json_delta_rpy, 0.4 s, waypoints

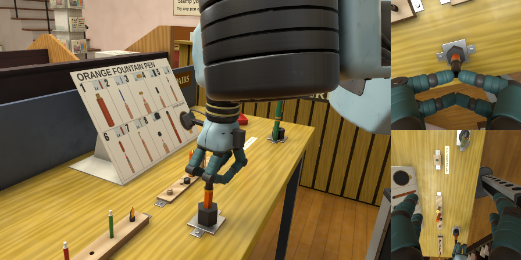R 249 -298 330, 0 0 -100, -97 26 0, 112, tips 19 -66 131, 19 66 131, -19 66 131, -19 -66 131. L 341 104 100, 0 0 -100, -55 -84 0, 4, tips 19 10 107, 19 -10 108, -19 -5 106, -19 5 106. Base. Camera 305 626 397, 15 -93 -34, -98 -17 4

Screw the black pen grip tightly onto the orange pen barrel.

{"right": {"position": {"x": 0.4, "y": -0.4, "z": -0.1}, "thumb": {"thumb_x": 0.0, "thumb_y": 0.1, "thumb_z": 0.0}, "index": {"index_x": 0.0, "index_y": -0.1, "index_z": 0.0}, "middle": {"middle_x": 0.0, "middle_y": -0.1, "middle_z": 0.0}}, "left": {"position": {"x": 6.2, "y": 5.9, "z": -1.4}, "rotation": {"roll": 0.2, "pitch": 0.4, "yaw": -26.1}, "grip": 0.00, "thumb": {"thumb_x": 0.0, "thumb_y": -13.7, "thumb_z": -11.3}, "index": {"index_x": 0.0, "index_y": 20.2, "index_z": -18.4}, "middle": {"middle_x": 0.0, "middle_y": 17.8, "middle_z": -17.4}, "ring": {"ring_x": 0.0, "ring_y": -16.7, "ring_z": -16.7}}, "base": {"forward": -0.1, "left": 0.0, "turn_left": 0.0}}
